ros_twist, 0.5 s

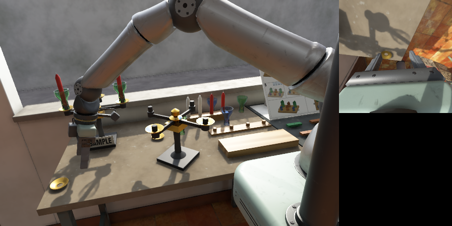R 335 612 108, -11 28 -95, -95 -31 2, 78. Base. Camera -282 416 488, 91 -14 -40, -18 -98 -7

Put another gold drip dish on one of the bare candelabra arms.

twist: {linear: {x: 0.037, y: 0.183, z: -0.099}, angular: {x: 0.17, y: 0.03, z: -0.24}}
gripper: {position: 0.078}
cmd_vel: {linear: {x: 0.000, y: 0.000}, angular: {z: 0.000}}
